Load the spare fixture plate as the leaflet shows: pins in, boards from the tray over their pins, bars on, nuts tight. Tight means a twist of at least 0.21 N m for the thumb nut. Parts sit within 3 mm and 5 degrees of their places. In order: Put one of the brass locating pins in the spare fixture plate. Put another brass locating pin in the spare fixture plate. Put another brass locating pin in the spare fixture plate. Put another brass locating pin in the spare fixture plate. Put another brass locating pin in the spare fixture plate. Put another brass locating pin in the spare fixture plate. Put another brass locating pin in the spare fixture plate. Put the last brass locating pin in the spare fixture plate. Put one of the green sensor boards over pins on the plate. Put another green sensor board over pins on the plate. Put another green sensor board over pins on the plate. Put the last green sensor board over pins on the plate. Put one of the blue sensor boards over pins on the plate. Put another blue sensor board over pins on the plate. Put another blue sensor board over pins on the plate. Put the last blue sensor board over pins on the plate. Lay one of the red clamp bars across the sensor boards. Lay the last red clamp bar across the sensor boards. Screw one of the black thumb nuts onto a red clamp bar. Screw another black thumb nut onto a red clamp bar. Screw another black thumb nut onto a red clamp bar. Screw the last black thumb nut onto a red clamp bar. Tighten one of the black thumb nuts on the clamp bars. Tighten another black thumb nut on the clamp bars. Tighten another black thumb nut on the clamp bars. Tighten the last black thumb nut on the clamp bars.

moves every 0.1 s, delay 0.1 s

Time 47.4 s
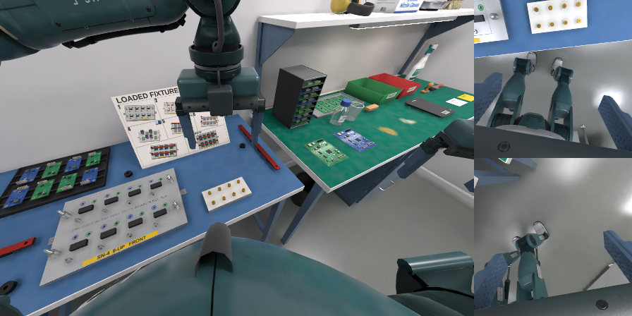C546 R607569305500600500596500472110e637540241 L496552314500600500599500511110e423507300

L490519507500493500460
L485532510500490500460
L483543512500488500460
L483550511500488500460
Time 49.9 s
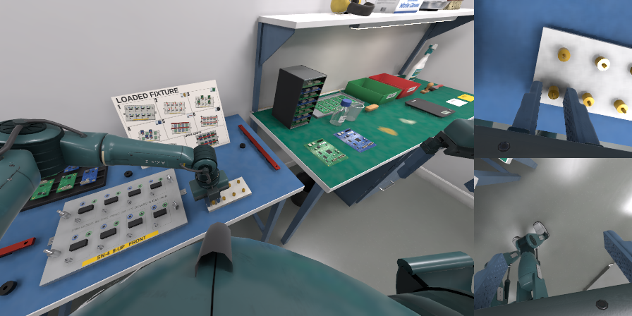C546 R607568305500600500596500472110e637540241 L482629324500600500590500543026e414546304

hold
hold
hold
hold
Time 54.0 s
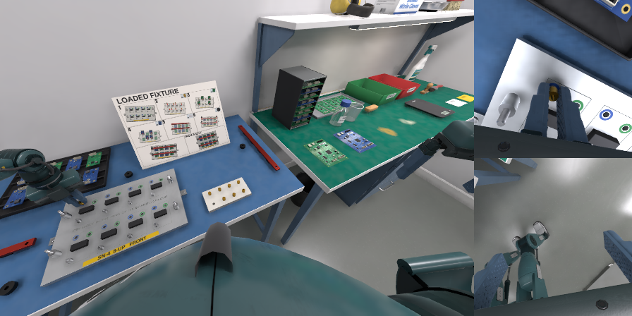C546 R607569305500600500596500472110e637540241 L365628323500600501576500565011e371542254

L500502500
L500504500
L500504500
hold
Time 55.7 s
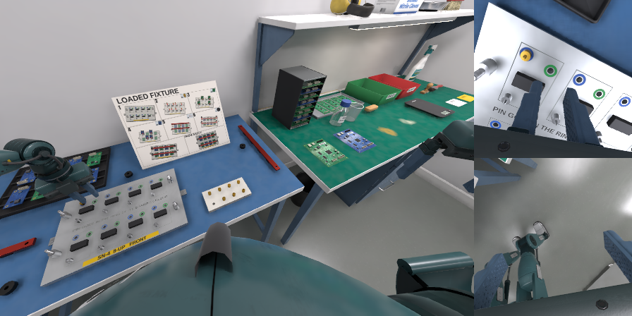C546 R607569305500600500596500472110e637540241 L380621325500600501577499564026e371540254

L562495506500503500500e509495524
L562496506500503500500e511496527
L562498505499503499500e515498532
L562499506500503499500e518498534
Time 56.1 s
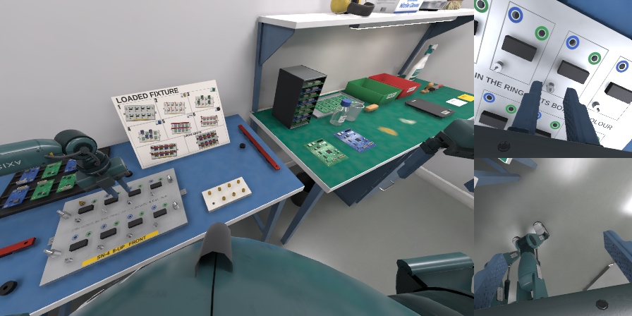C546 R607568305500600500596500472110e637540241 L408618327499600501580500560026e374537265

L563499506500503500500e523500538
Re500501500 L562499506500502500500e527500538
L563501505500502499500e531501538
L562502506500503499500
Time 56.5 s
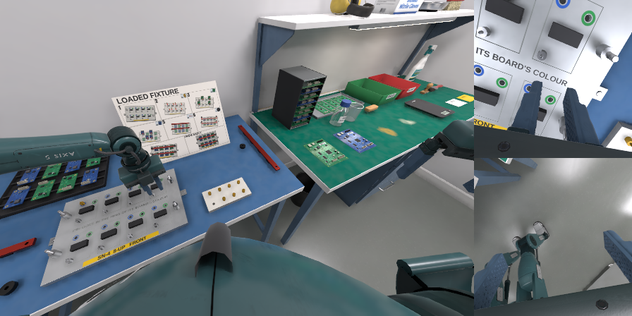C546 R607569305500600500596500472110e637540241 L436618330499600500582500557026e384537281

L562502506500503499500
L562504505500503499500
L558506505500503500500
L544510504500502500500
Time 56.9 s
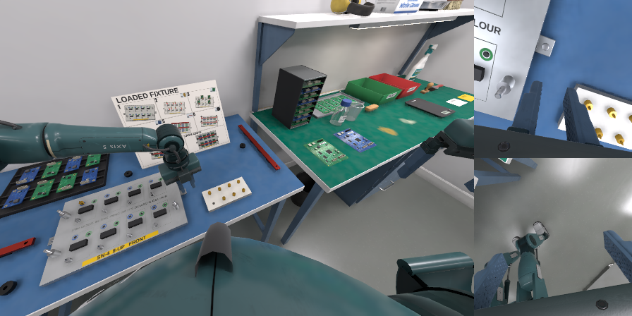C546 R607568305500600500596500472110e637540241 L460618332500600500584500554026e401539297

L528513503
L513509502
hold
hold
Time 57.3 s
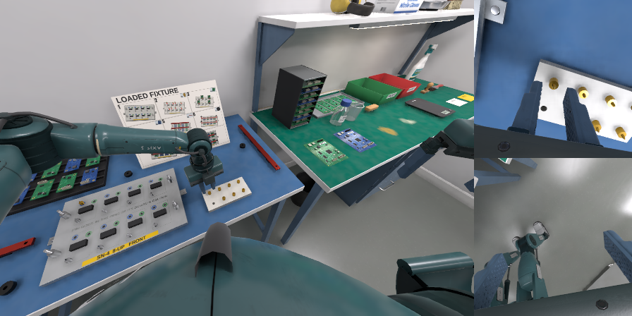C546 R607568305500600500596500472110e637540241 L477623334500600500585501552026e413543303

hold
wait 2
L499500500
hold
hold
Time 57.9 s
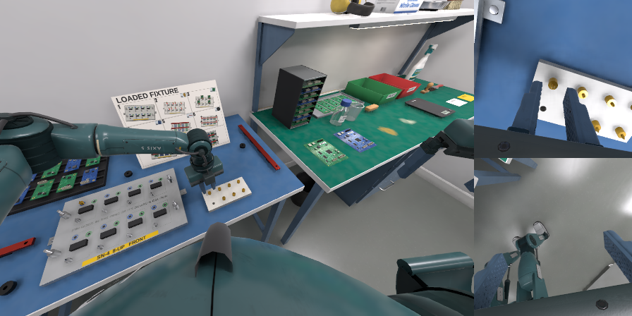C546 R607568305500600500596500472110e637540241 L477623334500600500586500552026e413543303

hold
L500503500
L500508500
L500513500
L500514500
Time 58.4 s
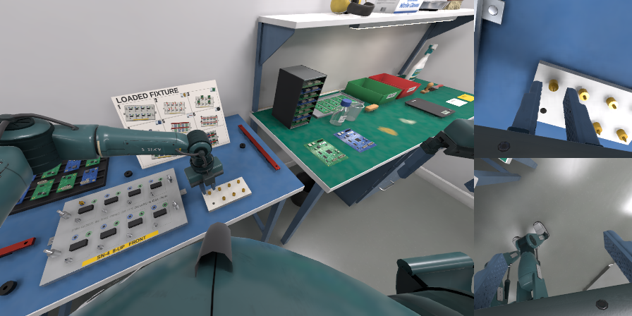C546 R607568305500600500596500472110e637540241 L477625334500600500586500552026e413544303

L500511500
L500506500500501499474
hold
L500501500500500500500
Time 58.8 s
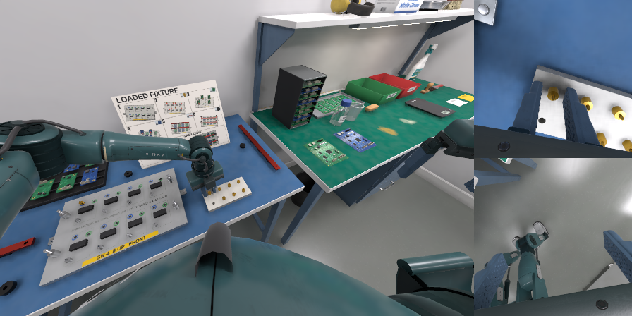C546 R607568305500600500596500472110e637540241 L477629334501600500586500551021e413546303

hold
L500498500e501495501
L499489500
L497478499
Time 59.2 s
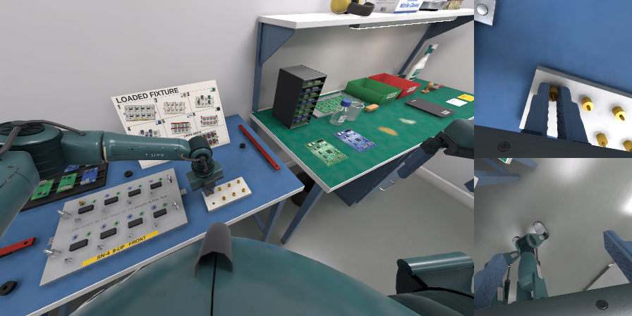C546 R607568305500600500596500472110e637540241 L477629334500600500586500551011e414546303

L483468493
L467464487500501500500
L454471482
L446482479499502500500
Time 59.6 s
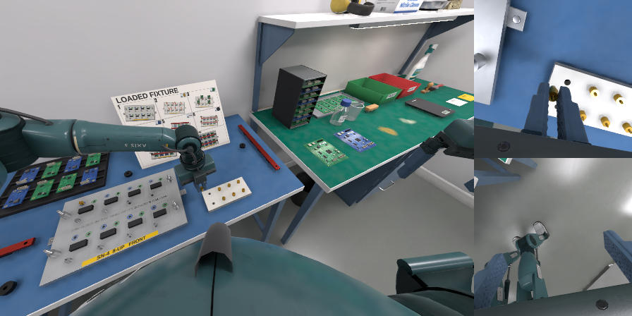C546 R607569305500600500596500472110e636540241 L471619332500600500586499551011e404538299

L441490477
L440495476500502501500e456495453
L440500476500502501500e461497450
Re500502501 L441503476
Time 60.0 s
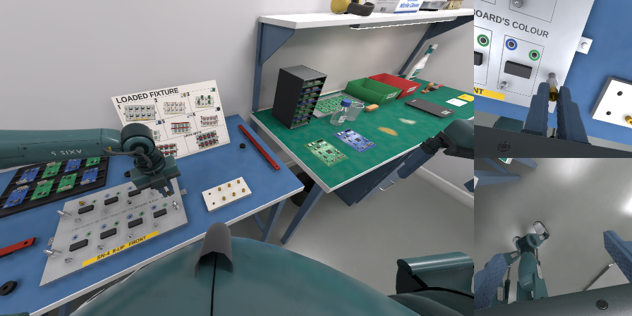C546 R607569305500600500596500472110e637540241 L445611321501600501588499548011e384535281

L441506476499502501500
L441507476
L441508477500502500500
L441512476
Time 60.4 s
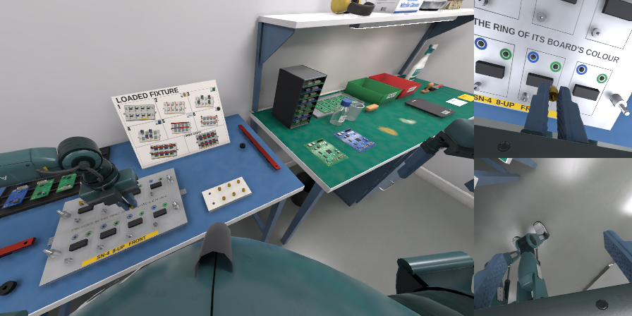C546 R607568305500600500596500472110e637540241 L419613311500600500589500546011e371537256

L443515477500501501500
L446517479499502501500
L460518484
L476517490
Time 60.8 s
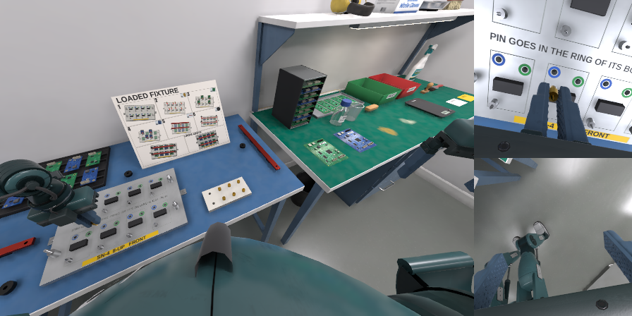C546 R607568305500600500596500472110e637540241 L394619301500600500590500544011e368540234

L489510496
L497503499
hold
L500500500
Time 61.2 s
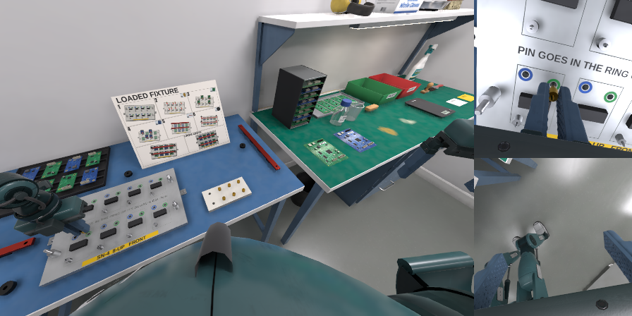C546 R607568305500600500596500472110e637540241 L387624298500600500590500543011e368540231

L500501500
L501503500
L501505500
L500506500
L500506500
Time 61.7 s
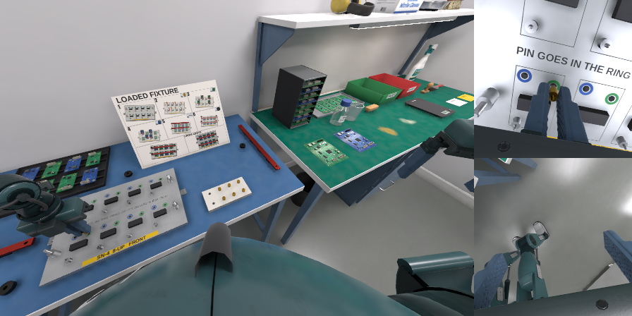C546 R607568305500600500596500472110e637540241 L387625298500600500590500543011e368541231

L500505501
L500503500
L500502500
hold
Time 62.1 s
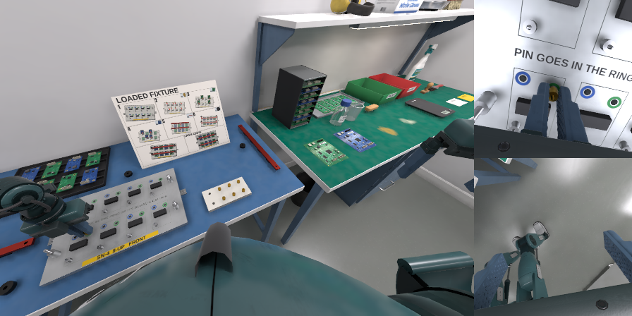C546 R607568305500600500596500472110e637540241 L387627298500600500590500543011e368541232

hold
hold
L500502501
L500504501
L500504501
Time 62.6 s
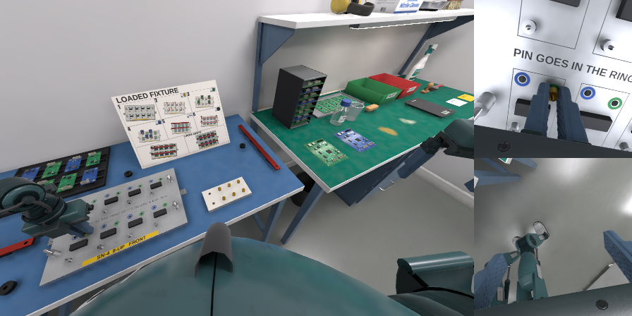C546 R607568305500600500596500472110e637540241 L387628298500600499590500543011e368541233

hold
L500501500
L500501500501500500514
L500501500500500500511
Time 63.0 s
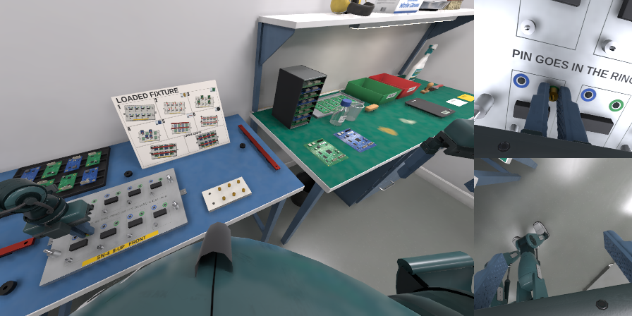C546 R607568305500600500596500472110e637540241 L387629298500600499590500543011e368541233

hold
L500500500
L500498500
L500490500
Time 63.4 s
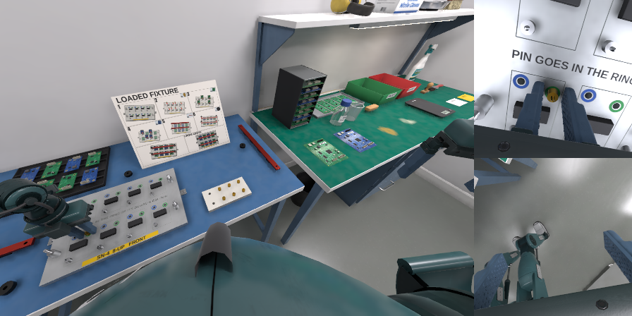C546 R607568305500600500596500472110e637540241 L387629298500600499590500543022e368541233

L503482501501500499504
L517479505
L534481510500500500500
Re501500500 L548485515e501493533
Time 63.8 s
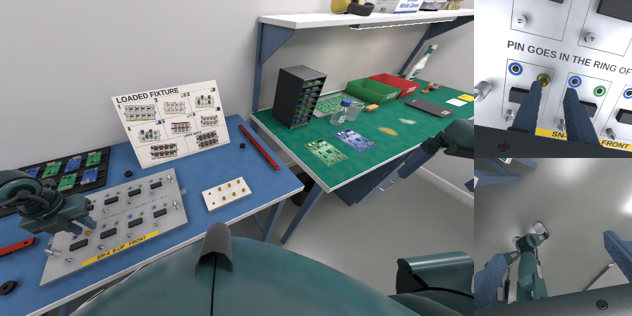C546 R607568305500600500596500472110e637540241 L393621300501600501590499544026e368540232

L555490517e503492545
L558493517e509493550
L558495517500500500500e514495555
L559495517e519496556
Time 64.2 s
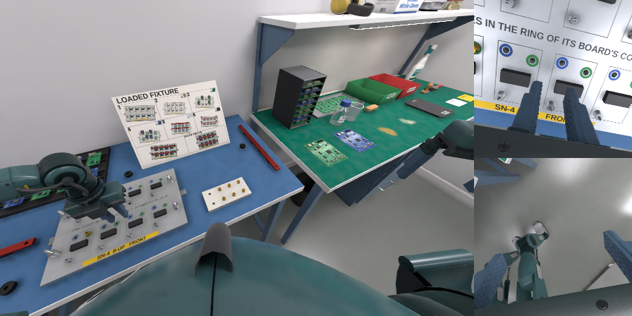C546 R607569305500600500596500472110e637541241 L417617307500600500590500544026e369538250

Re500498499 L559497517e524497555
L559498517e530499555
L559499518e536499554
L558500517
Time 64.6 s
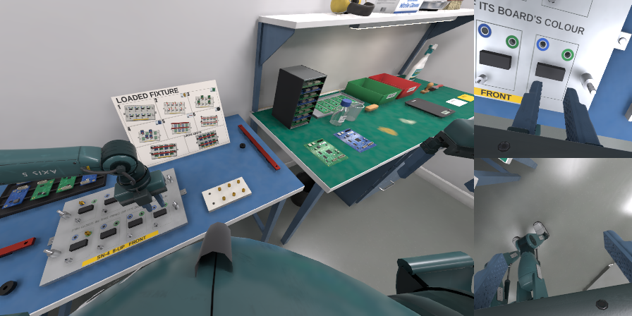C546 R607568305500600500596500472110e637540241 L443616314500600500590500544026e380536275

L559500517
L559502517
L559504518
L558507517
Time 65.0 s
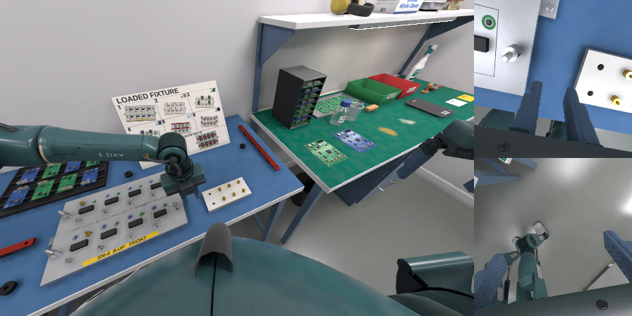C546 R607569305500600500596500472110e637540241 L469617322500600500590500544026e399538295

L554509516e551506525
L540513511e539509516
L523514507e524511508
L510510504
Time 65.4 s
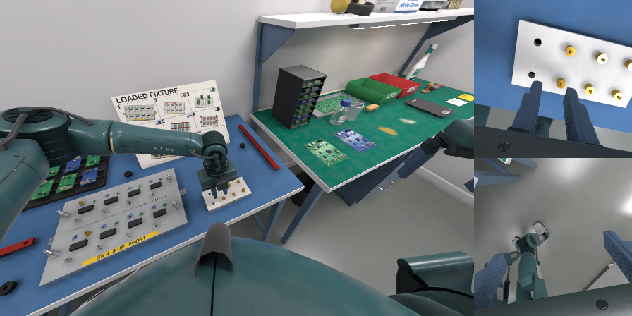C546 R607569305500600500596500472110e636540241 L489621328500600500590500544026e419542306

hold
hold
hold
L499504500
L499508500501500500500
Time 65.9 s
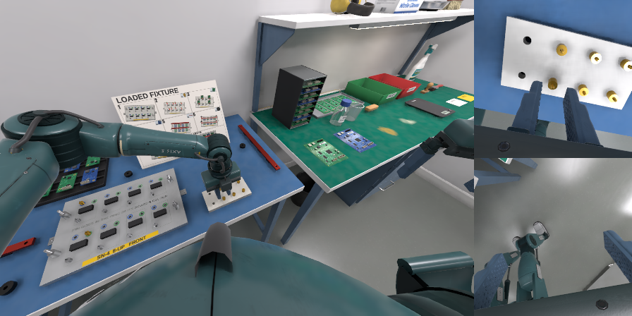C546 R607569305500600500596500472110e637540241 L491623328500600500590500544026e422544307

L500512500
L500514499
L500511500
L500506501500500500474
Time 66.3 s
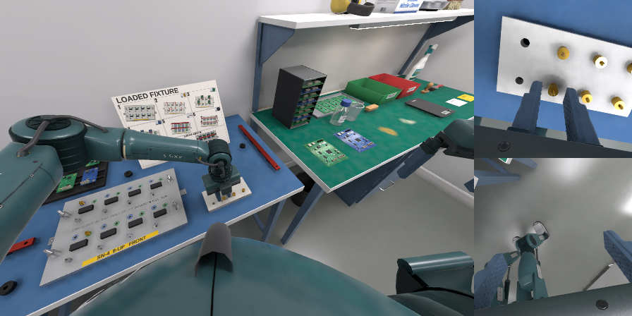C546 R607569305500600500596500472110e637540241 L491628328500600501590499543026e423546307

L500503500
hold
hold
hold
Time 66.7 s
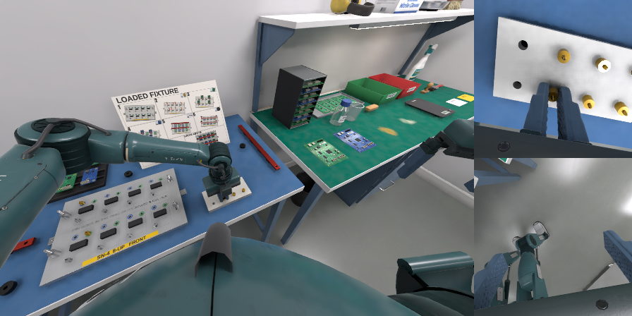C546 R607569305500600500596500472110e637540241 L491629328500600501590499543011e423547307

hold
L499498500
L497490500
L492482501
L472481501
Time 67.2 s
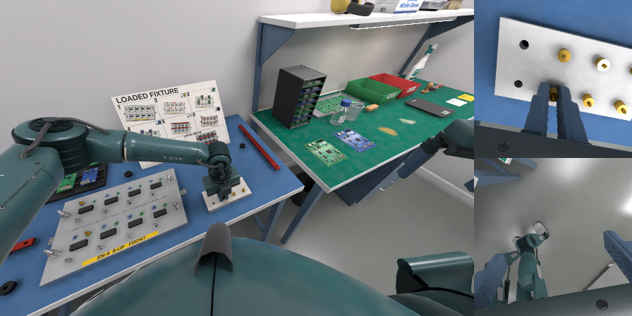C546 R607569305500600500596500472110e637540241 L490629328501600501590499543011e422546307

L454483503
L443488504
L440491504
L439494503
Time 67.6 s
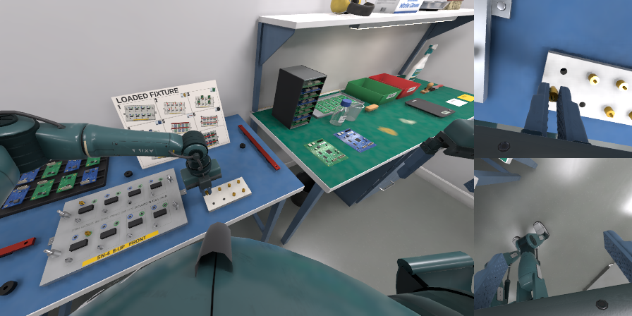C546 R607569305500600500596500472110e637540241 L473620329501600501590499543011e407541300

L438496503e461493470
L438498503499500501500e466493468
L438498504e470497469
L438499504e474499469
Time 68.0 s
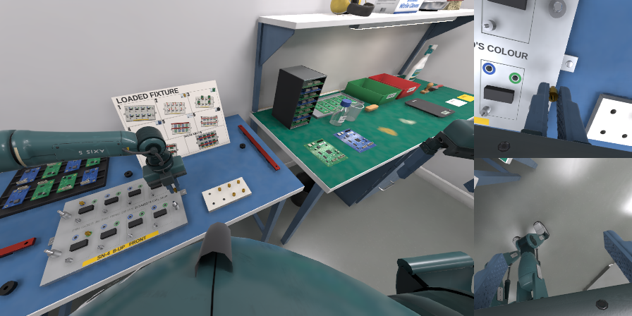C546 R607569305500600500596500472110e637540241 L445619331501600501590499543011e389538287

L438501504e477500470
L438502503e481500471
L439503503e485501476
L439505504500500500500e488502479
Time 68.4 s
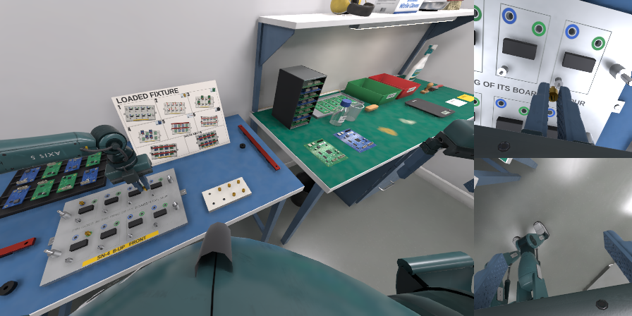C546 R607569305500600500596500472110e637540241 L418619332500600500590500543011e379538273

L443507504
L457511502
L473513501
L488509501
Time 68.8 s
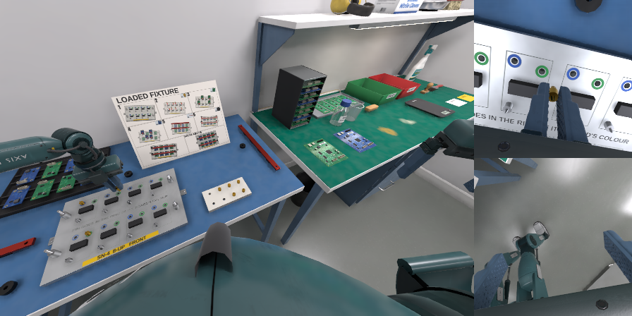C546 R607569305500600500596500472110e637540241 L396621334501600500590499544011e375540266

L497503501
hold
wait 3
L501500500
hold
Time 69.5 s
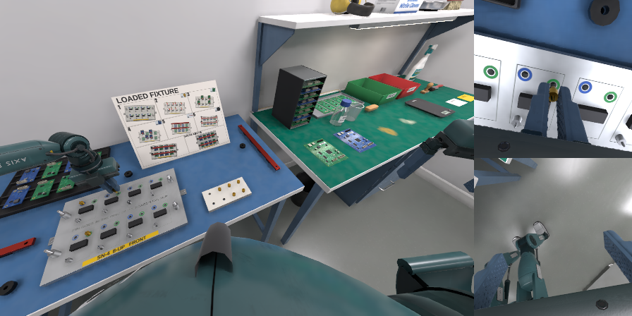C546 R607569305500600500596500472110e637540241 L391624334500600500590500543011e375540266

L501500500
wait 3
L499503500
L499505500
L500506500
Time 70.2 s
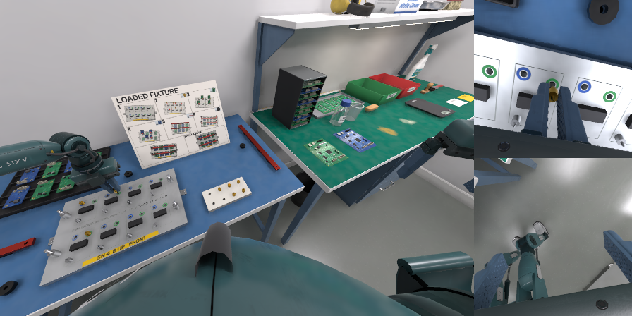C546 R607569305500600500596500472110e637540241 L391624334500600500590500543011e375541266

L500505500
L500504500
L500504500
hold
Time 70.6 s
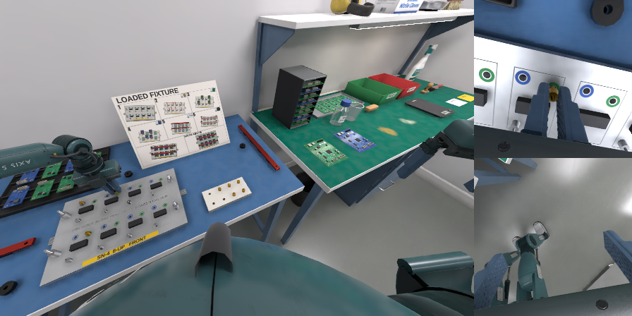C546 R607569305500600500596500472110e637540241 L391627334500600500590500544011e375542267

hold
hold
L500502500
L500504500
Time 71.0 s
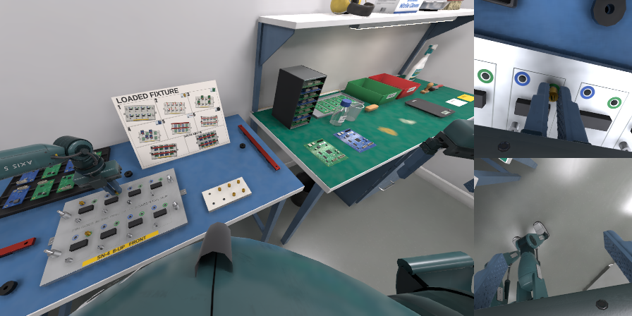C546 R607569305500600500596500472110e637540241 L391628334500600500590500543011e375542267

L500504500
hold
L500501500
L500501500500500500514
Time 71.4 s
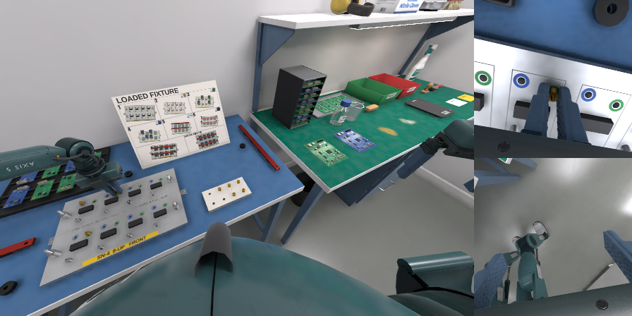C546 R607569305500600500596500472110e637540241 L391629334500600500590500543011e376542267

L500501500500500500511
hold
hold
L500498500
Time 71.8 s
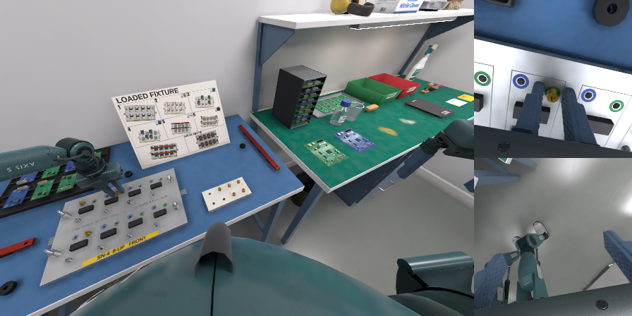C546 R607569305500600500596500472110e637540241 L391629334500600500590500543022e376542267

L500490500
L503482501500500500504
L519480501
L538483501
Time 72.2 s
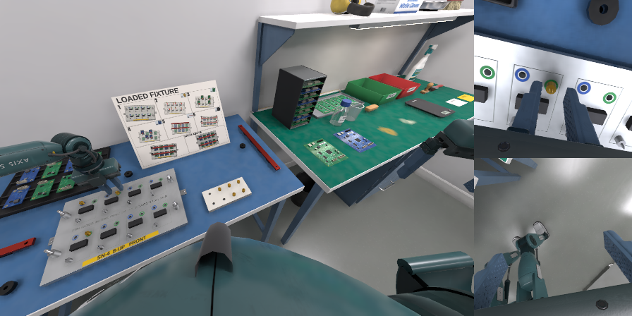C546 R607569305500600500596500472110e637540241 L393624334500600500590500544026e375541266

L551487503e508493517
L558491503e513494522
L560494502e516496526
L561496502e519497528
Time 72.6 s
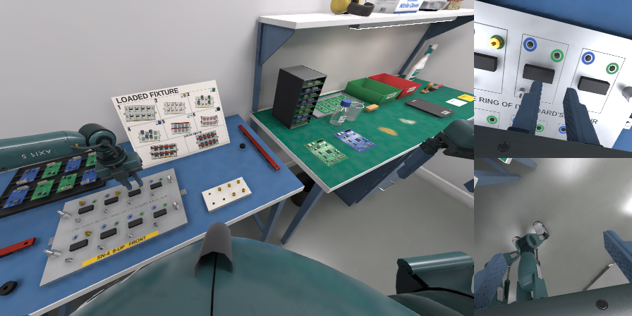C546 R607569305500600500596500472110e637540241 L415619335500600500590500543026e378538272

L561497503e524499532
L561498503e528499532
L561499502
L561499502
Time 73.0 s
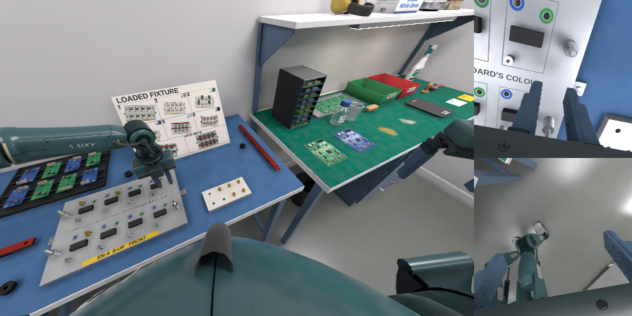C546 R607569305500600500596500472110e637540241 L439618336500600500590500544026e389537286

L561500503
L561502503
L561505502
L557507502
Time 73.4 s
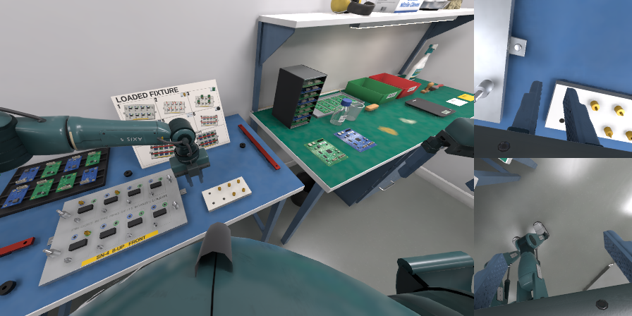C546 R607568305500600500596500472110e637540241 L469617337500600500590500544026e405538300

L542511501
L525513501
L511509501
hold
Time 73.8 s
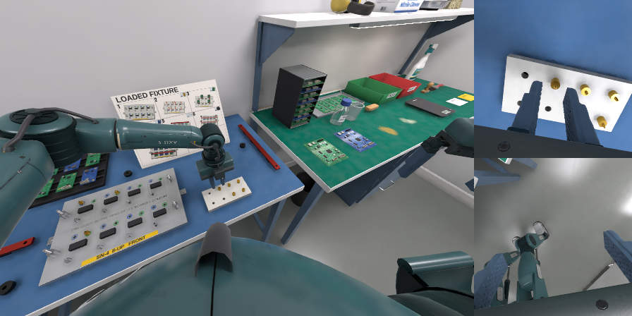C546 R607568305500600500596500472110e637540241 L486622338500600500590500543026e421543307

L500500500
hold
L500500500
L500503500
L500508501
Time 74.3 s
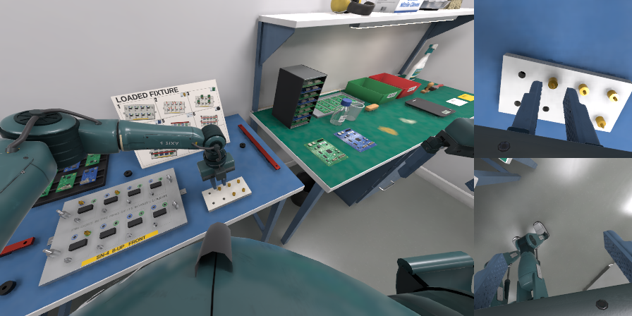C546 R607568305500600500596500472110e637540241 L486622338500600500590500543026e422543307

L500513501
L500514500
L500511500
L500506500501500500474
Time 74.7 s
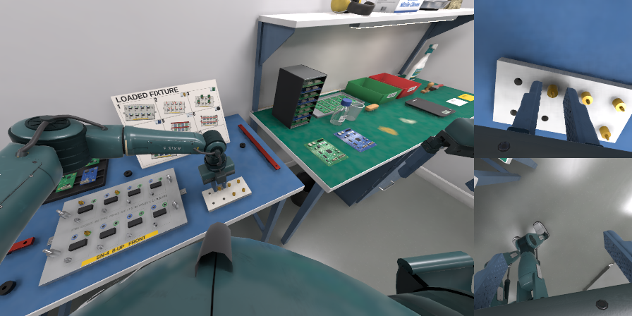C546 R607568305500600500596500472110e637540241 L486628338500600500590500543026e423546307

hold
hold
hold
hold
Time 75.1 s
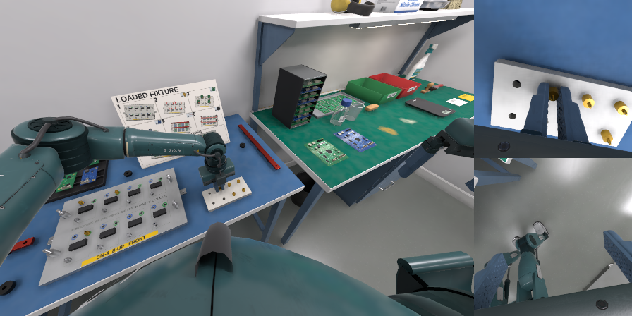C546 R607568305500600500596500472110e637540241 L486629338500600501590499543011e423547307

hold
L500498500
L499489500
L495479498e493484499
L480471492
